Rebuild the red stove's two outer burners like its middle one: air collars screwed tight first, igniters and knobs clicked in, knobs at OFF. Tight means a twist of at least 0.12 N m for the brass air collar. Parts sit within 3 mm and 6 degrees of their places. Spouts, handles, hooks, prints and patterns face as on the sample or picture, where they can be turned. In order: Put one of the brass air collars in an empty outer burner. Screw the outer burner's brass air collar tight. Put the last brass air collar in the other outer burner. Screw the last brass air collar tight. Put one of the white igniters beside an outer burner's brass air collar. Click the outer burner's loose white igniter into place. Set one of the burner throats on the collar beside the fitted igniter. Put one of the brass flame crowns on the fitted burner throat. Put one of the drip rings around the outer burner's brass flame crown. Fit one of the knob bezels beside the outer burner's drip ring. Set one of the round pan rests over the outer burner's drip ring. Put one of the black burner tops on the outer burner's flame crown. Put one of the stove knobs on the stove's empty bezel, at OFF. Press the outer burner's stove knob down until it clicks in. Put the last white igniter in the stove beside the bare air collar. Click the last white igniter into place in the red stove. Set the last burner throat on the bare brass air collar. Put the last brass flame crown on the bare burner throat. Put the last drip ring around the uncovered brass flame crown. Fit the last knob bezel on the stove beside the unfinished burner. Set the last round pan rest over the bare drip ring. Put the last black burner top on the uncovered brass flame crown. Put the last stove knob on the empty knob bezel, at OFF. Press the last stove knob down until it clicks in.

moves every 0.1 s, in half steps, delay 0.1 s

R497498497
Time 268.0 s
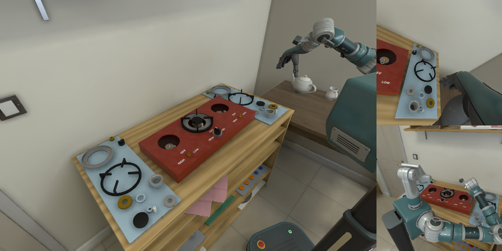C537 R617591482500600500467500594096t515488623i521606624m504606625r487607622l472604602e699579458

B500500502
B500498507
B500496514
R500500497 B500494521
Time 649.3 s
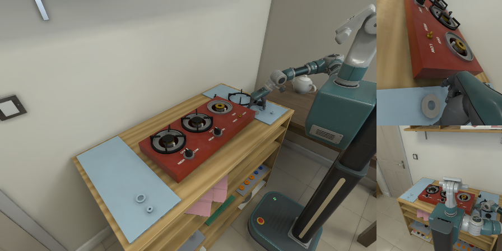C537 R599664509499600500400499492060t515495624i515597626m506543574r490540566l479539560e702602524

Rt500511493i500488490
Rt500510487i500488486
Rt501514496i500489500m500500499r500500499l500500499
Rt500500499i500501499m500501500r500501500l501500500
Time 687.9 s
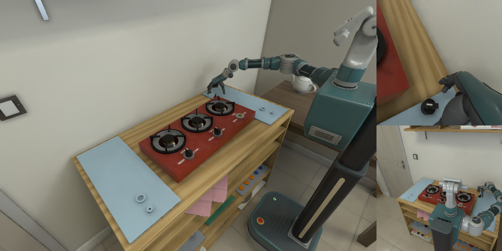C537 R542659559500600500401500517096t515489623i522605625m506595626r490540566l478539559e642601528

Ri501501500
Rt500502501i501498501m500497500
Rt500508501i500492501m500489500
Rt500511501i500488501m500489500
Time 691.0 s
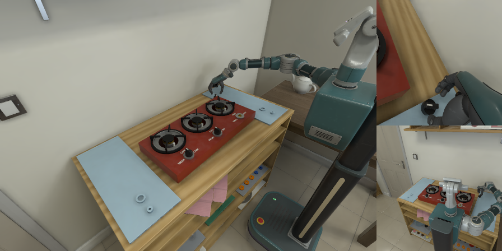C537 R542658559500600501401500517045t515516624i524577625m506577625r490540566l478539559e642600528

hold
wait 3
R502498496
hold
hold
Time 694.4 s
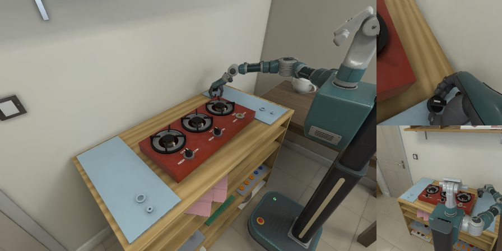C537 R542667559500600500401500517034t515522624i524571625m506571625r490540566l478539559e641605528

Rt500504500i500495500m500495500
Rt499500500i500499500m500499500
Rt500506499i500498500m500498499r500500499
Rt501512497i499496499m500496498r500500497l501500498
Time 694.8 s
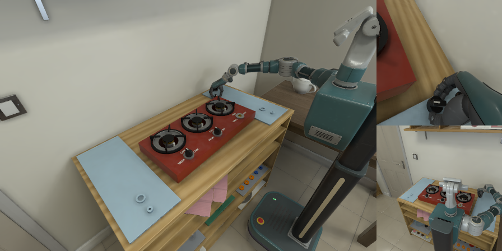C537 R542667559500600500401500517031t515522625i524568626m506568626r490540566l478539559e641605528

R502496496t502516496i499494498m500494497
R502486496t501514497r500500497l501500497
R499472496500496500500i499492498m500492498r500500497
R499456493500486500500t501513497m500493498r500500497l500500498
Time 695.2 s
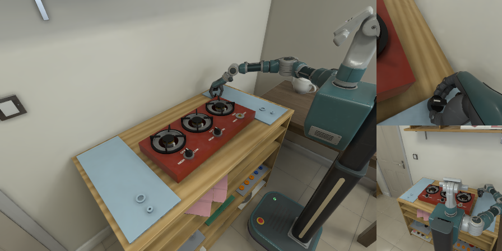C537 R542665559500600500401500517027t515525624i524568625m506567625r490540563l479540557e642604528

R501448489500476500500r500500497l500500498
R505452486500468500500t501514497r500500497l500501498
R505460484500464500500e485492497
R506468478500462500500r500501497l500501498
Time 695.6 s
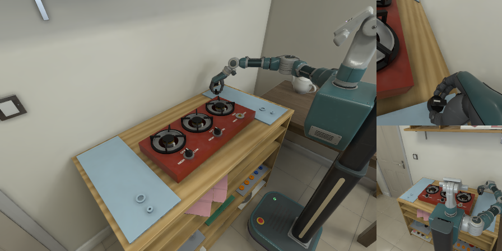C537 R542655557500600500400500497027t515525624i524568625m506567625r490540560l479540554e641602528

R507470477500462500500
R507472477500464500500
R508472474500464500500r500501499l500501498
R507474469500464500500
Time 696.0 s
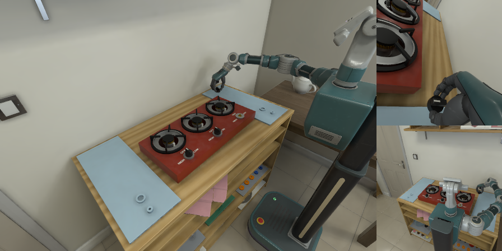C537 R544649553500600500405500469027t515525624i524568625m506567625r490541557l478541552e639601527

R508476468500464500500
R508478468500462500500r499501499
R510480470500462500500
R510482467499464498500
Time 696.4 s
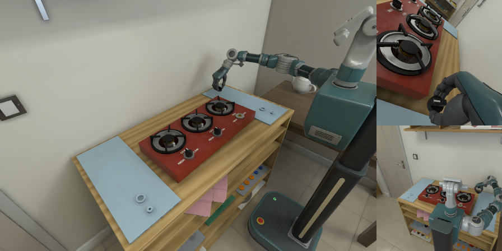C537 R545644547499600500417500444027t515525624i524568625m506567625r490542556l478542551e636600526

R510484467499464498500e477488490
R509484465500464500500
R510484464500464500500
R510486464500462500500
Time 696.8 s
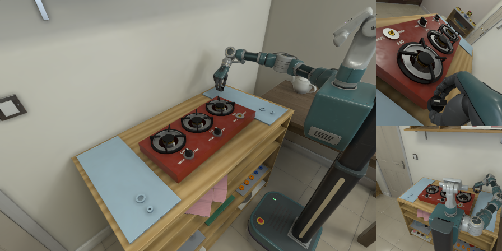C537 R547641540499600500436500423027t515525624i524568625m506567625r490542556l478542551e633598525

R510488464502462499500
R509488463502464499500
R510490464499464498500
R512492463499464498500
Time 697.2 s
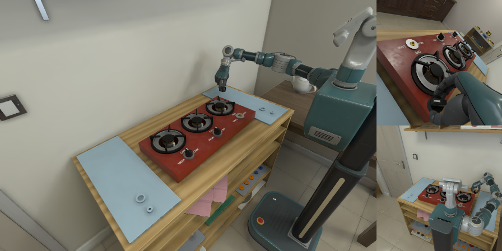C537 R549638533500600501460500408027t515525624i524568625m506567625r490542556l478542551e629598523

R512492463500464500500
R511492461500462500500
R509492463500462500500e477490487
R509492463500464500500
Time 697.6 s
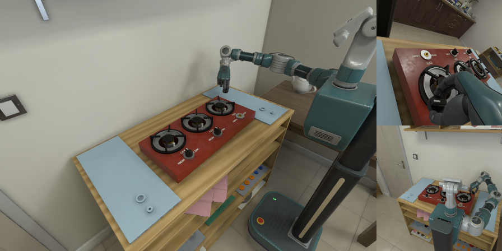C537 R551637526500600500487500401027t515525624i524568625m506567625r490542556l478542551e625597521

R512494463500464500500
R512496463499464498500
R510494464499464498500
R511496461502462499500
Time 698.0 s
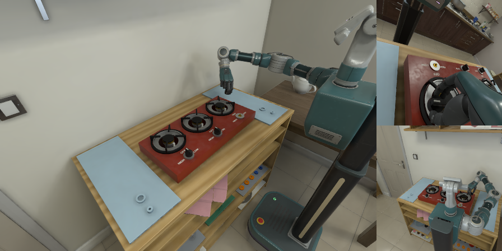C537 R554636518500600500515500401027t515525624i524568625m506567625r490542556l478542551e623596520

R511496461502462499500e486494488
R512496463500464500500e488484491
R510496464500464500500e490472490
R509498463500464500500e489472489
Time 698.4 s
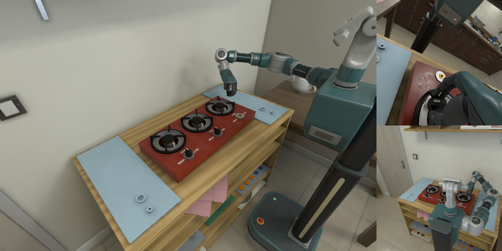C537 R556635511500600500542500409027t515525624i524568625m506567625r490542556l478542551e620594518

R511498461500464500500e484478489
R512500463499464498500e486478488
R510500464499464498500e486474485
R509500463500462500500e486476485
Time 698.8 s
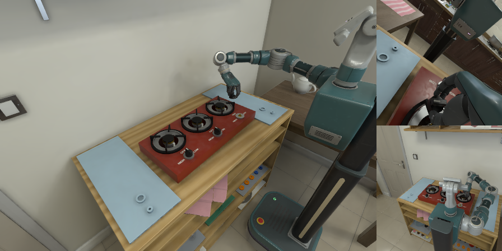C537 R558635503500600500565500424027t515525624i524568625m506567625r490542556l478542551e618588516

R511500461500462500500e487484487
R512502463500464500500e490492490
R510504464500464500500e487486487
R510504464500464500500e485478484
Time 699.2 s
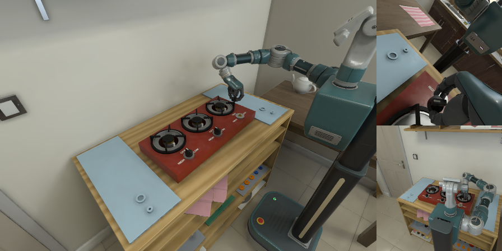C537 R560636496500600500584500446027t515525624i524568625m506567625r490542556l478542551e616584514

R509504463500464500500e486486485
R509504463500464500500e485494487
R510506464500464500500e486498488
R510508464500462500500e486500488
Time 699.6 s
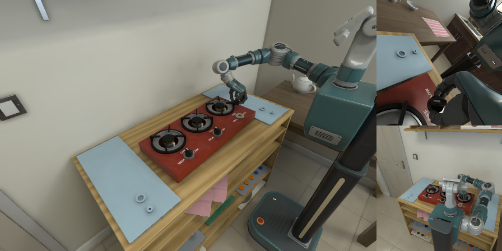C537 R562637488500600500596500471027t515525624i524568625m506567625r490542556l478542551e614581511

R512510463500464500500e487502490
R512516460500466500500e487504490
R512522460500470500500e487506490
R508526468500480500500
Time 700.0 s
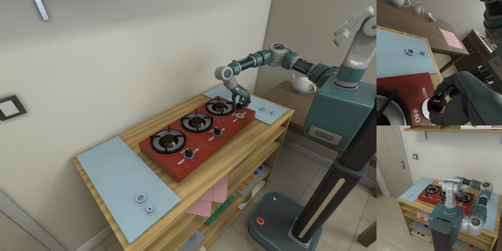C537 R564640481500600500600500498027t515525624i524568625m506567625r490542556l478542551e611580509

R504524479
R503514490502498499500
R502504496
R500500497500500500500
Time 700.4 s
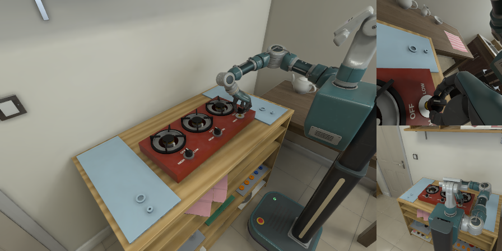C537 R565644477500600501600500504027t515525624i524568625m506567625r490542556l478542551e609582508

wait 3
R502500499502500499500
R502502499503500498500
R502504499505500496500e494494492
R502506499506500495500e490490487
